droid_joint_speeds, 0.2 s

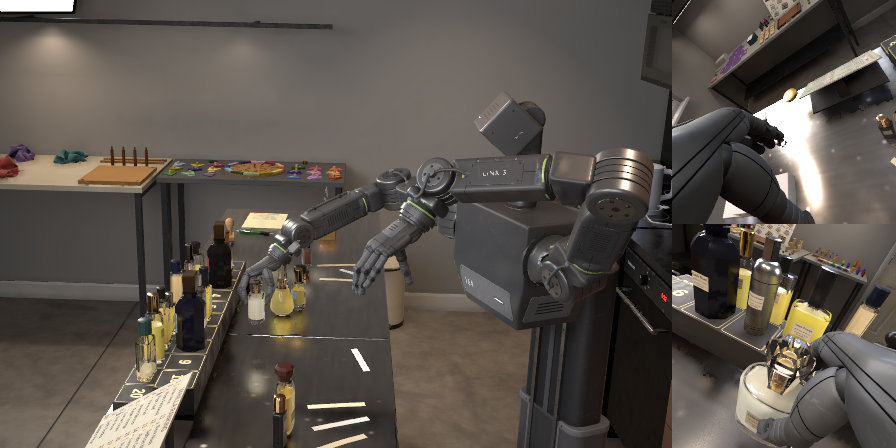R joints 90 93 -108 100 87 -27 34, 483 -472 1041, 17 37 -91, 94 -35 3, 35, tips 12 14 104, 18 62 105, 4 61 106, -11 57 102, -23 57 92. L joints -17 137 44 123 102 -61 66, 448 170 1307, 0 0 -100, -100 0 0, 81, tips 13 10 103, 18 -89 104, 3 -89 105, -11 -90 102, -24 -88 86. Torso joints 836. Base. Camera 1051 1401 1810, -37 -89 -28, -93 38 2

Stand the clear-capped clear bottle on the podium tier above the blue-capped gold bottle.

[0.04, -0.25, 0.18, -0.95, 1.24, -0.37, -1.33, 0.75, 0.000, -0.010, 0.002, 0.001, 0.007, 0.002, 0.000, 0.000, 0.000, 0.000, 0.000, 0.000, 0.000, 0.000, 0.000, 0.01, -0.01, 0.00, 0.01, 0.00, -0.01, 0.00, 0.00, 0.000, 0.000, 0.000, 0.000, 0.000, 0.000, 0.000, 0.000, 0.000, 0.000, 0.000, 0.000, 0.000, 0.000, 0.000, 0.000, 0.000, 0.000, 0.00]
